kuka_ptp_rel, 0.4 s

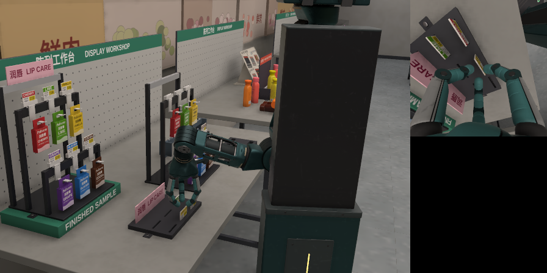R joints -96 6 102 -41 -101 -105, 114 343 69, 0 0 -100, -98 -19 0, 22, tips 0 -19 153, 17 10 153, -17 10 152. Torso joints 803. Base. Camera -1119 249 700, 95 2 -32, 3 -100 3

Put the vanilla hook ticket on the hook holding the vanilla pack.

PTP_REL {A1 -0.33, A2 -0.28, A3 -3.35, A4 -0.21, A5 2.33, A6 2.91}
GRIP(18.7)
SET_thumb({thumb_x 0.0, thumb_y 3.1, thumb_z 0.0})
SET_index({index_x -3.2, index_y -1.9, index_z 0.0})
SET_middle({middle_x 2.0, middle_y -1.2, middle_z 0.0})
